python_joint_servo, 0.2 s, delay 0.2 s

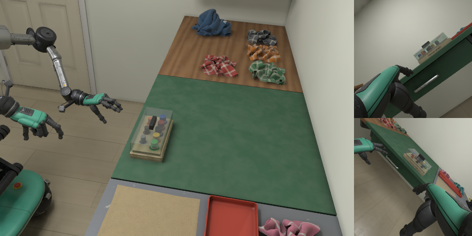R joints 71 51 -54 128 47 -83 50, 507 -106 906, 8 3 -100, 96 26 9, 96, tips 15 -12 123, 24 106 124, 7 106 125, -10 40 66, -21 39 59. L joints 76 59 -97 106 -40 -49 118, 640 198 797, 74 -8 -66, -66 8 -75, 96, tips 15 12 123, 24 -105 124, 6 -106 125, -10 -40 66, -21 -39 59. Torso joints 169. Base. Camera 1077 -857 1643, -11 79 -60, 98 17 5
right.servo_j([1.233, 0.883, -0.939, 2.227, 0.822, -1.451, 0.874])
right.gripper.move(0.096)
right.move_thumb(0.015, -0.012, 0.123)
right.move_index(0.024, 0.106, 0.124)
right.move_middle(0.007, 0.106, 0.125)
right.move_ring(-0.010, 0.040, 0.066)
right.move_little(-0.021, 0.039, 0.059)
left.servo_j([1.318, 1.024, -1.692, 1.843, -0.696, -0.853, 2.066])
left.gripper.move(0.096)
left.move_thumb(0.015, 0.012, 0.123)
left.move_index(0.024, -0.105, 0.124)
left.move_middle(0.006, -0.106, 0.125)
left.move_ring(-0.010, -0.040, 0.066)
left.move_little(-0.021, -0.039, 0.059)
torso.move(0.169)
base.move(0.000, 0.000, 0.000)

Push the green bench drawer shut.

right.servo_j([1.235, 0.882, -0.939, 2.228, 0.823, -1.452, 0.875])
left.servo_j([1.440, 1.179, -1.738, 2.036, -0.405, -0.766, 1.861])
left.move_index(0.023, -0.105, 0.124)
